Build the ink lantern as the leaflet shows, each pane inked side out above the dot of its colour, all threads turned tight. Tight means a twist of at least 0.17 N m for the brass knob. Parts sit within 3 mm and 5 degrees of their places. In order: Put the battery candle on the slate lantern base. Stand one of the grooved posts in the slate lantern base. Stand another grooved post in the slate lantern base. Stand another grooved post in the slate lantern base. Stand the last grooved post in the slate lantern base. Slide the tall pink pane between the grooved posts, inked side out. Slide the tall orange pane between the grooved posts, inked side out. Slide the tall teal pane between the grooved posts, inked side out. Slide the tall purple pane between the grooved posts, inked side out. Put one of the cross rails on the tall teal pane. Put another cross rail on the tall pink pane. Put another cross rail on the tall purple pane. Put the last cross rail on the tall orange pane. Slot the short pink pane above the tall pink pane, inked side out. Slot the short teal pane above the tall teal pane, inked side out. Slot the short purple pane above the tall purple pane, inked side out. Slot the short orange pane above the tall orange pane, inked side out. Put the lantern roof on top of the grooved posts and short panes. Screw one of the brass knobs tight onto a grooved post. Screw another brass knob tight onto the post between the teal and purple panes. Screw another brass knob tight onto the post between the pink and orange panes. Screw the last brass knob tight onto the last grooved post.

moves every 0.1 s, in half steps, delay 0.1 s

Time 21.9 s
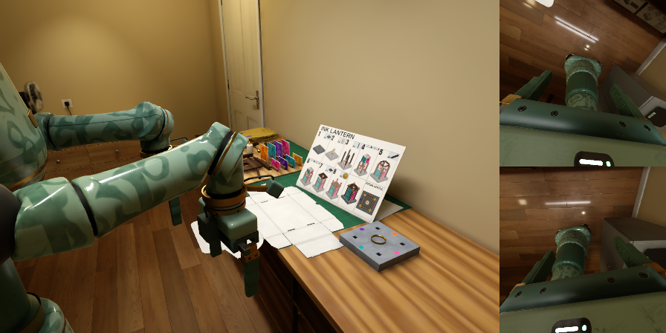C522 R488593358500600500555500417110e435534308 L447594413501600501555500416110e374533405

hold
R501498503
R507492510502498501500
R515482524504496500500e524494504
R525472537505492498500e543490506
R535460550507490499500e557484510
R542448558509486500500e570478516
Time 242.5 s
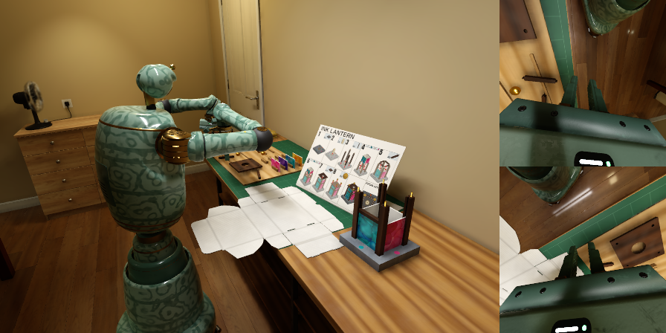C522 R469632600501600500490500600021e508591539 L440632660483598490402482491021e379584684

B525515500
B525515500
B525515500
B524514499
B524514499
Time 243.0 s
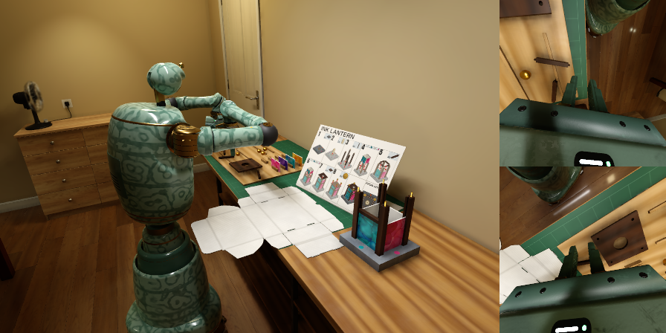C522 R474632612501600500490500600021e514591553 L445632672483598490402482491021e386584698

B523514500
B522513500
B521512500
B519511500
B518511500
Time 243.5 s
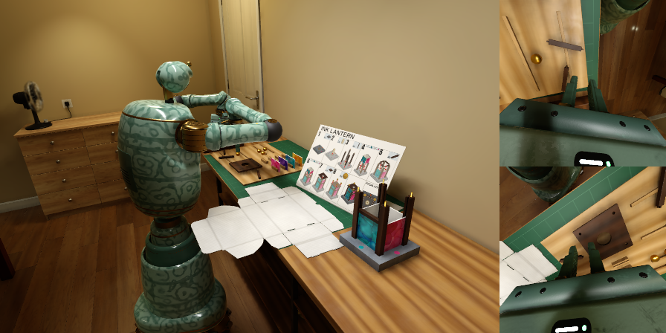C522 R480632624501600500490500600021e519591565 L451632684483598491402482491021e391584710

B517510500
B515509500
B513508500
B512507500
B510506500
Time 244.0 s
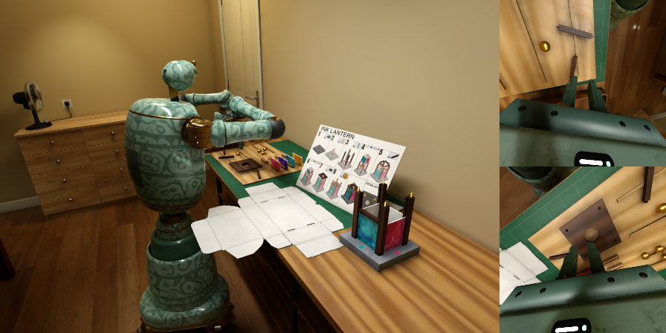C522 R484632633501600500490500600021e522591573 L454632693483598491402482491021e395583719

B507505500
B505503500
B504502500
hold
hold
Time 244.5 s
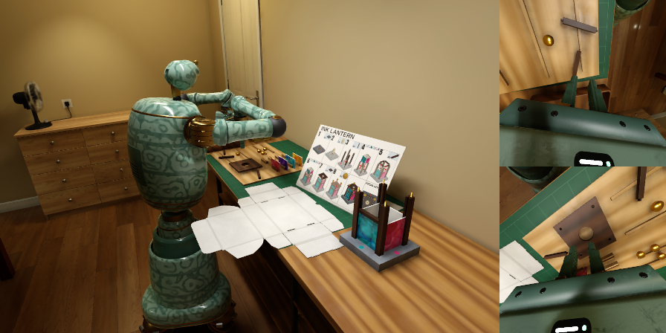C522 R485632636501600500490500600021e524591576 L456632696483598491402482491021e396583722

hold
hold
hold
L501532498
L501566498
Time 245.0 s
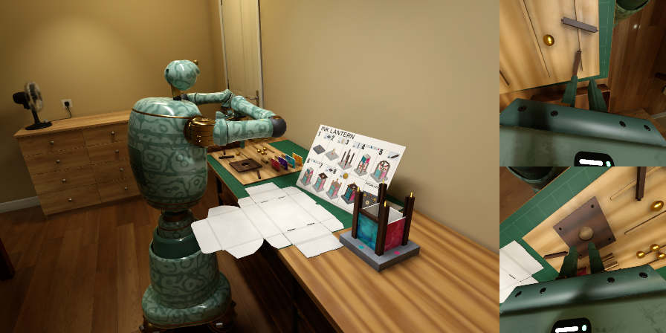C522 R485632635501600500490500600021e524591576 L456634696483598491402482491021e396585722

L501580498
L501572498
L502554496499500497500
L501534498
L498514499
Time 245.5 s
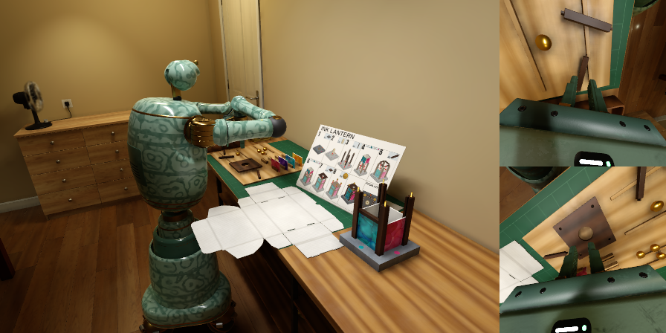C522 R485632636501600500490500600021e524591576 L456651695483598490402483492021e396596721

L498504499
hold
hold
L497512497
L495526496502498501500
L495534498
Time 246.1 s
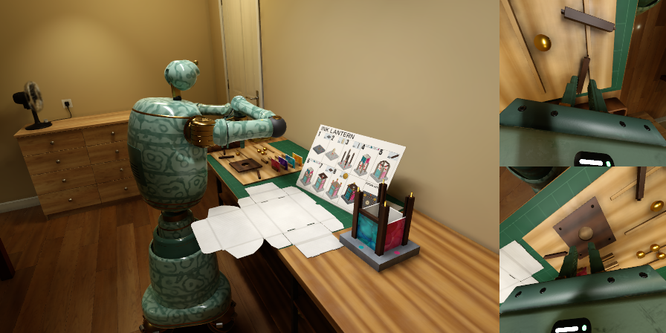C522 R485632635501600500490500600021e524591576 L456654695483598490402483491021e395598721

L495532498
L495524498
L495514498
L496506498
hold
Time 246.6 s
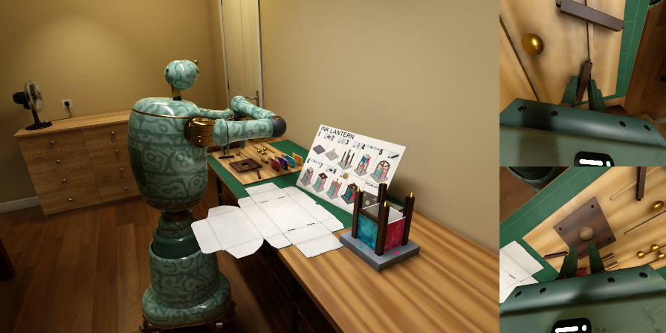C522 R485632636501600500490500600021e524591576 L455660695483598491402482491021e395601720

hold
L501498498500500500479
hold
L500500500
hold
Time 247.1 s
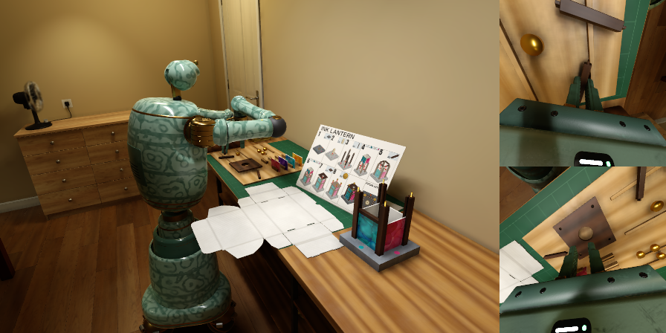C522 R485632635501600500490500600021e524591576 L455660694483598491402482491011e395601720

hold
hold
hold
R479514528 L498468505500506500500
R457530557 L497436516498512499500
R444540576 L496422538495526496500
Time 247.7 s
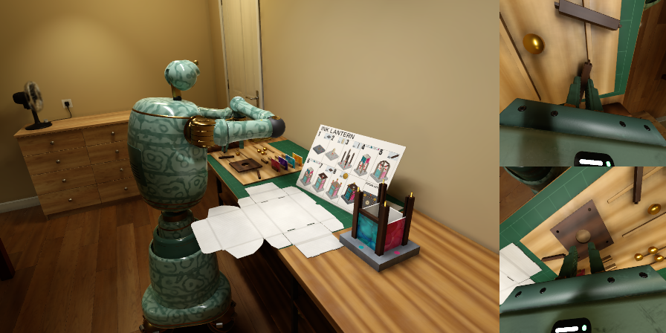C522 R480635641500600500490500600021e521593583 L455654696483598491402483495011e394597721

R440544581501500498500e444536582 L496420559494540493500
R437546582501500498500e436540581 L496422577495552491500
R439544582e430538574 L493426589493560490500
R444542578e430532565 L493428593493564490500
R448538569e432528555 L493428595496564489500
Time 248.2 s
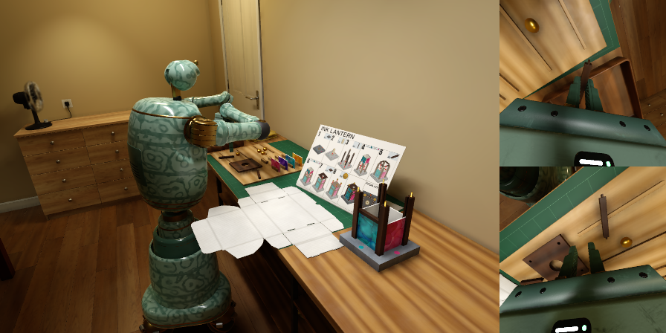C522 R465647663501600499490501600021e503602603 L453633717488599493410492542011e388589723

R460528550503500499500e445522539 L493430593496564489500
R475516532e463514523 L493430593498564490500e500464500
R488506517e483508510 L494434587497562492500e504452500
L496438579499556493500e508454497
L496452559501542494500e510466498
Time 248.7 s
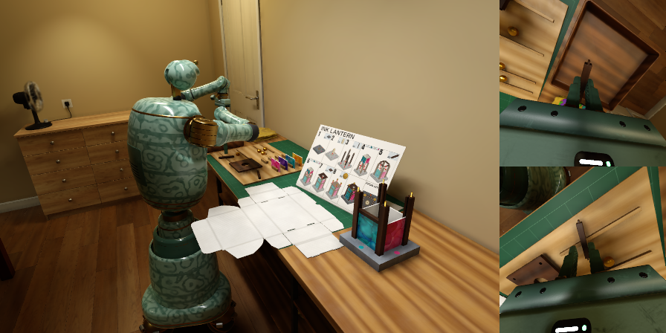C522 R459651671502600500490501600021e495605609 L451616741492600495447500585011e389580723

L498468539500528496500e508480497
L499484517501514498500
hold
hold
hold
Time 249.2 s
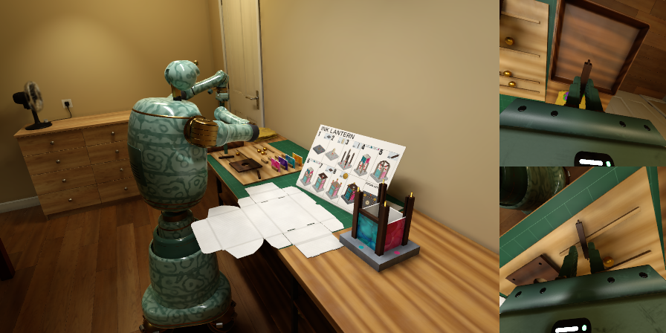C522 R459651671502600500490500600021e495605609 L451611746494600496458501591011e390577722

R497514501
R495528502
R496532500502498501500 L500500500
R498530499
R500522500
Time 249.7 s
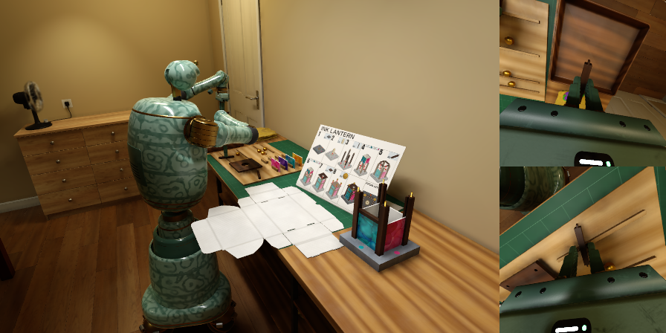C522 R459658671501600501489500599021e494610608 L451612746494600496458501591011e390578722

R498514499
R498506499500500500500
hold
hold
R500500500500500500479
hold
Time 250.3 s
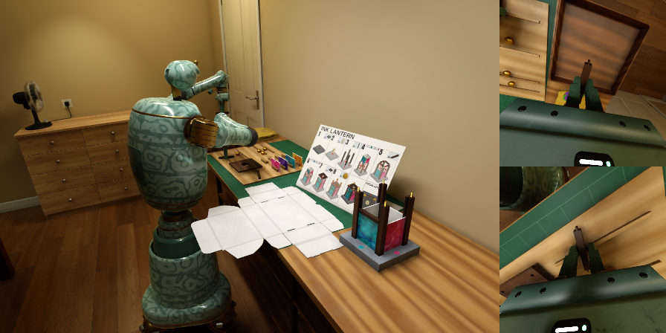C522 R459660671501600500489500599015e493611608 L451612746494600496458501591011e390578722

hold
hold
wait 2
R515476491500498500500 L524498467
R534450482499496502500 L548498432
R555432470499492502500 L564498410
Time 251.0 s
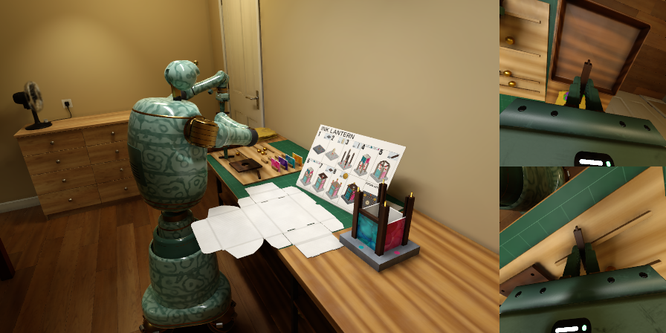C522 R461656671501600501488500599011e497608607 L454612742494600496458501591011e393577722

R569430463498490504500 L566498405
R577430460498488504500 L568498406
R582428458497488503500 L569498404
R585426457497488501500e551456450 L569498404
R582428458498488504500 L566498405
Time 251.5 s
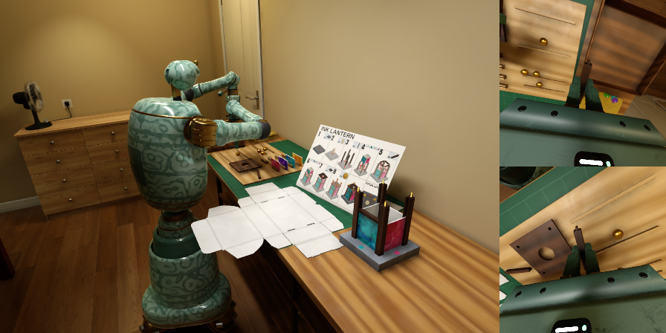C522 R482636659499600500478500597011e512596595 L474611714493600496458501591011e408574717

R582428458498488504500 L564500410
R582428458497488501500 L558500419
R583428456497488501500 L543498438
R582428458498488504500 L526498461
R581428460498488504500 L513498482
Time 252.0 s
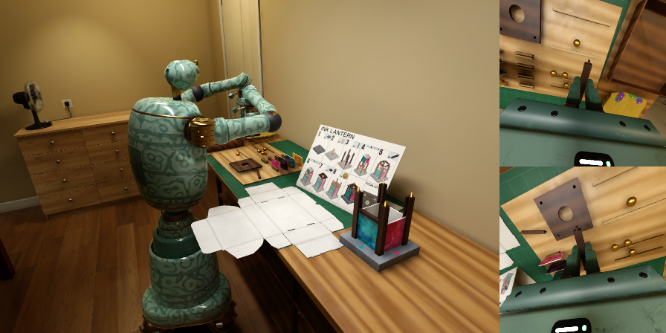C522 R502619649496600499468500595011e522584581 L487611696493600496458501591011e422572710

R581430460499488502500e516434455
R577434460499490502500e511432457
R569436463499490502500e504442460
R550454472499492502500e500454476
R532470482 L498500499
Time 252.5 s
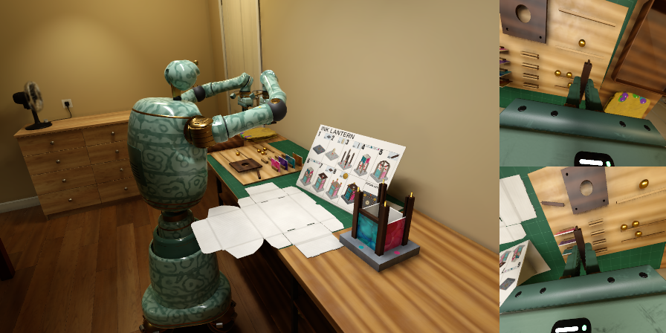C522 R522602639494600497458500591011e524569571 L488611695494600496458501591011e422572710

R517486492
hold
hold
R498498499
hold
B496497500
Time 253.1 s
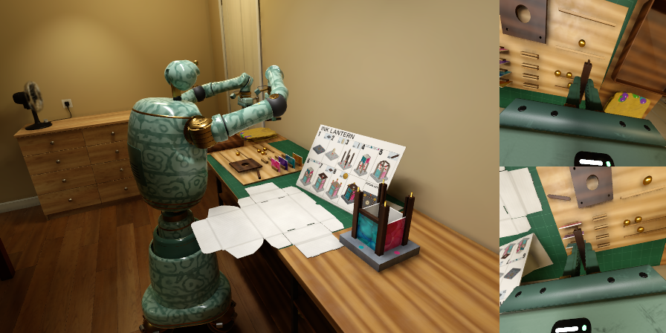C522 R525599637494600497458500591011e524567570 L488612695494600496458501591011e422572710

B488493500
B479487500
B472482500
B465478501
B458474501
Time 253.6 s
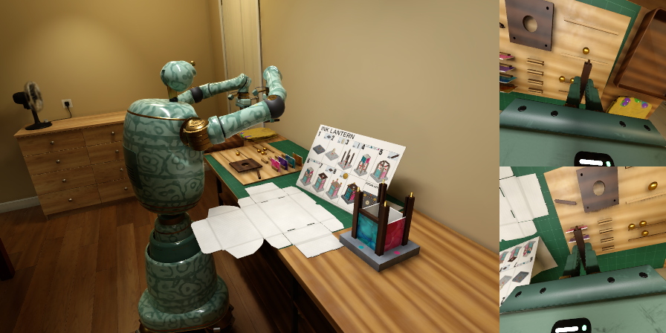C522 R521599627494600497458500591011e518567557 L484612684494600496458501591011e417572696

B454471501
B450468501
B449468500
R500500500500498500500 B448467500
B449468500
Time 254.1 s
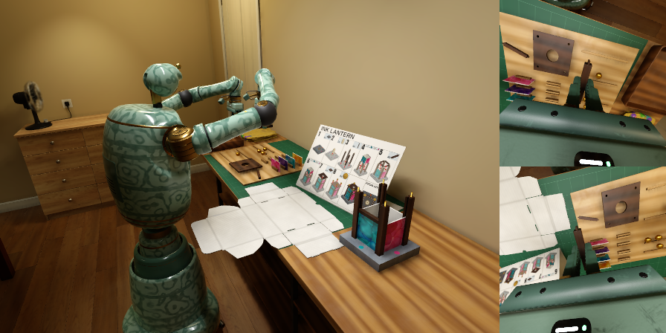C522 R510599599494600497457500590011e507567529 L473612656494600496458501591011e405572668

B452470501
B457473501
B462476500
B469480500
B476485500
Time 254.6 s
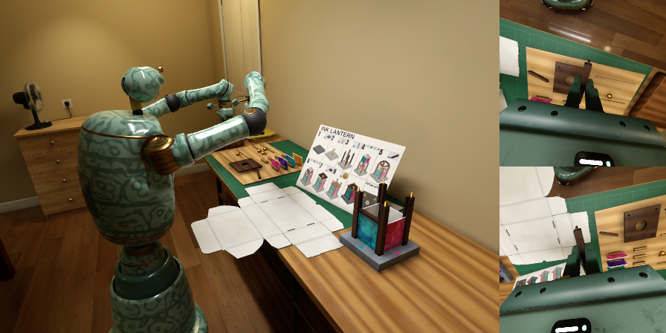C522 R499599572494600497457500590011e498567505 L462611629494600496458501591011e396572644

R499500502 B485491500
B494496500
B498496500
B498491500
B497484501
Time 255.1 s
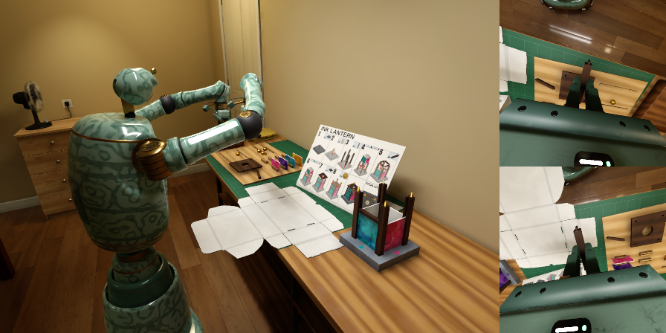C522 R498599567494600496457500590011e497567499 L461612624494600495458502591011e394572638

B496478501
B495472500
B494466500
B492460500
B491455501
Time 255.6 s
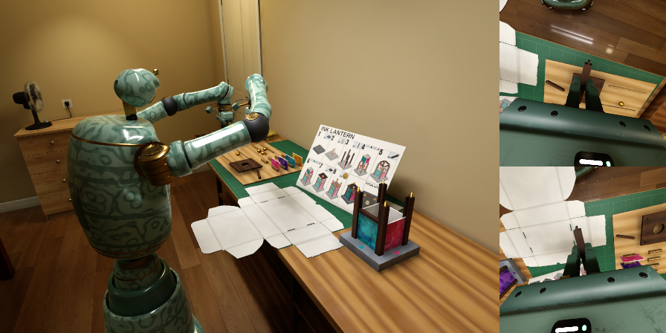C522 R504599554494600497456500590011e504567485 L467612611494600495458502591011e401572623

B490451501
B490448500
B489444500
B488443501
B488441501
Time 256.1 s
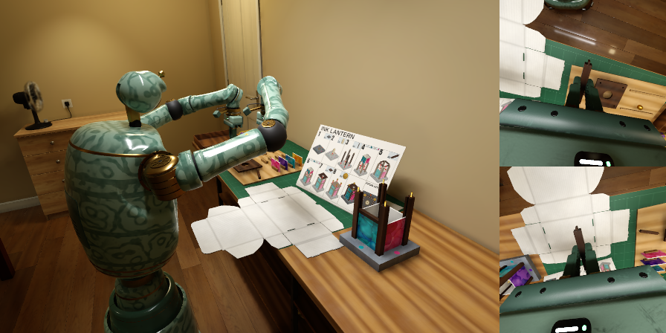C522 R516599529494600497456500590011e516567459 L478612586494600495458501591011e413572597

B488440501
B488440501
B488442500
B489444500
B489446501
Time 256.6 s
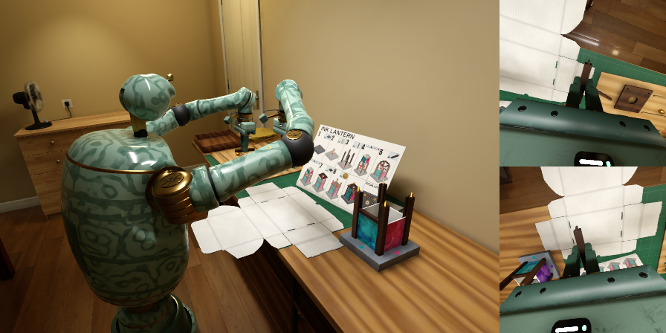C522 R529599500494600497456500590011e530567430 L492612557494600496457501590011e427572568

B490449501
B491453500
B492458500
B492464500
B493469500
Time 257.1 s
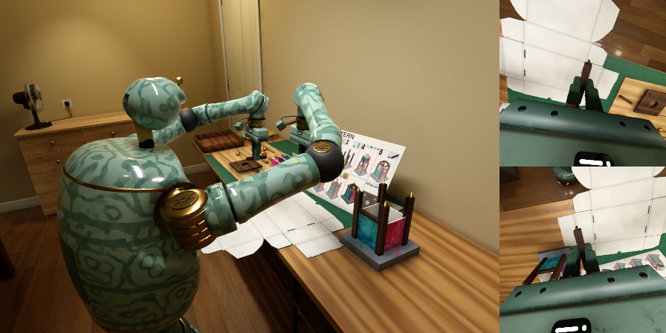C522 R541599475494600497456500590011e540567408 L503612532494600496457501590011e437572546

B495475500
B497481501
B498488500
hold
B501498500
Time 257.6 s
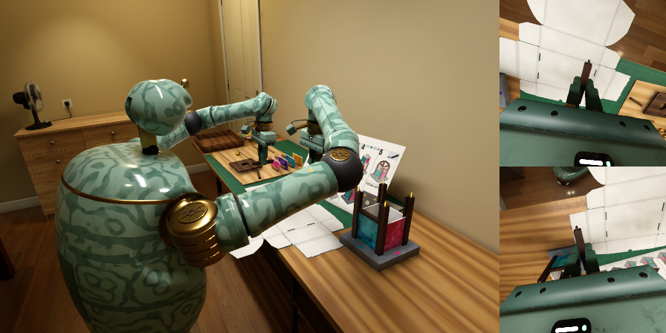C522 R545599467494600497456500590011e544567400 L507612524494600496457501590011e441572538

B503495500
B506491500
B508488500
B511485500
B513481501
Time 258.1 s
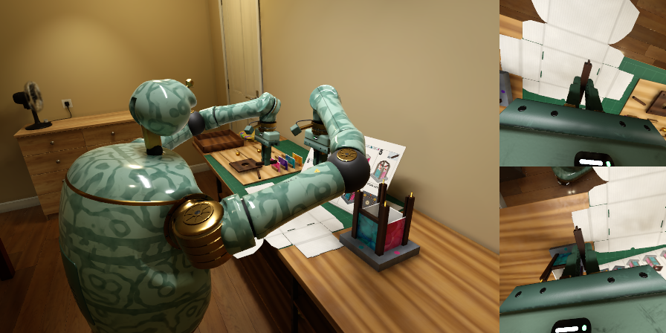C522 R549599465494600497456500590011e550567398 L512612522494600496457501590011e447572536

B515478501
B517476500
B519473500
B520471501
B520470501
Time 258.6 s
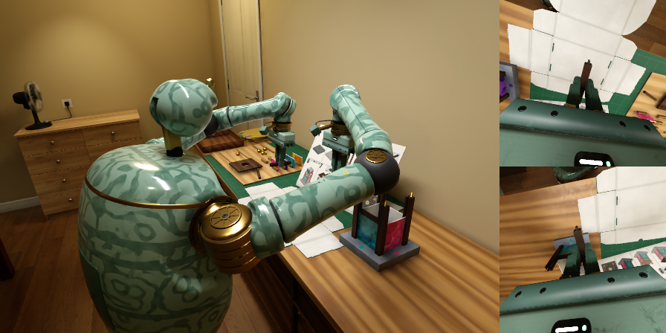C522 R566599460494600497456500590011e565567393 L528612517494600495457501590011e462572531

B521470500
B521470500
B521469500
B520470501
B519472501
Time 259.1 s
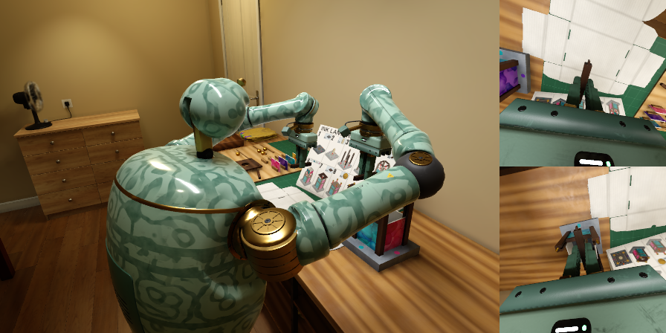C522 R583599455494600497456500590011e584567387 L545612512494600495457501590011e480572525

B519473500
B517475500
B515478500
B513481500
B511484500
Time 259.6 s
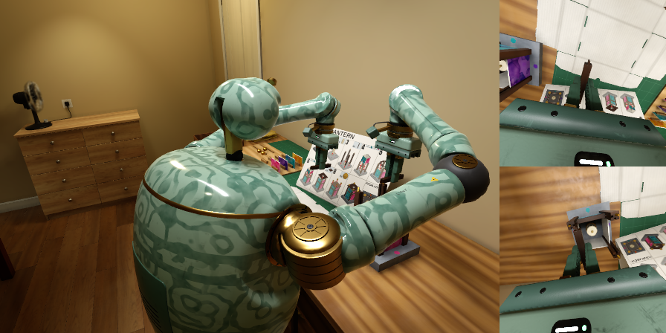C522 R598599450494600497455500590011e598567383 L560612507494600496457501590011e494572520

B509487500
B506491500
B503495500
hold
hold
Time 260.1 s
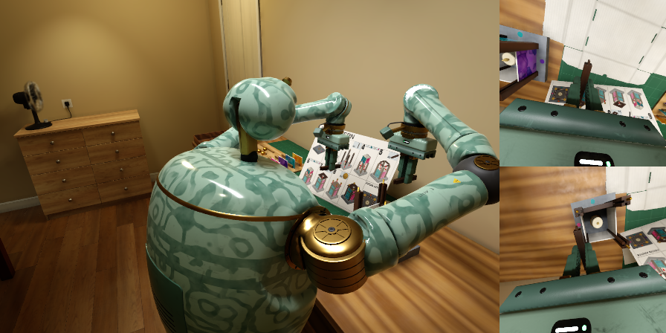C522 R603599448494600497455500590011e603567381 L566612505494600496457501590011e499572519

hold
hold
hold
hold
R488536497
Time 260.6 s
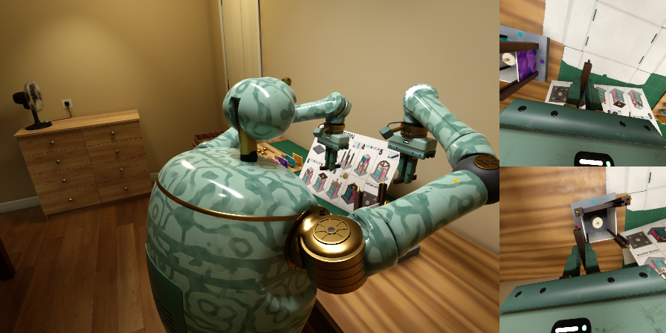C522 R603600448494600497456500590011e603567381 L565611505494600495457501590011e499572519

R481568494499502502500
R483564495
R490536498
R495516498
R498504499
